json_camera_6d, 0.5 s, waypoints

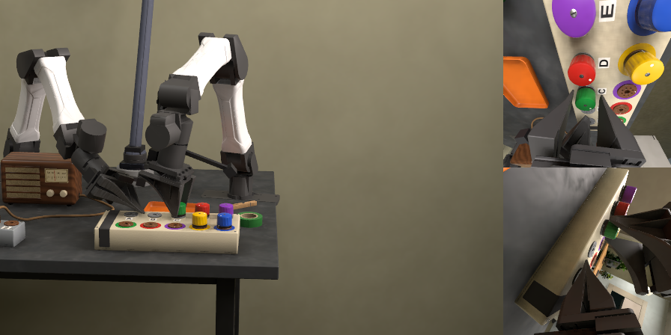R -245 94 1845, 61 58 -53, 59 -79 -18, 0. L -158 89 1830, -24 92 30, -28 23 -93, 44. Camera 618, 2 -97 -25
{"right": {"position": [-0.245, 0.094, 1.845], "rotation": [0.523, 0.205, 0.827, 0.591, -0.787, -0.179], "gripper": 0.000}, "left": {"position": [-0.158, 0.089, 1.830], "rotation": [0.929, 0.309, -0.203, -0.279, 0.227, -0.933], "gripper": 0.044}}

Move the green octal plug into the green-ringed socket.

{"right": {"position": [-0.245, 0.094, 1.845], "rotation": [0.524, 0.205, 0.826, 0.590, -0.787, -0.179], "gripper": 0.000}, "left": {"position": [-0.157, 0.089, 1.831], "rotation": [0.930, 0.309, -0.201, -0.279, 0.234, -0.931], "gripper": 0.026}}
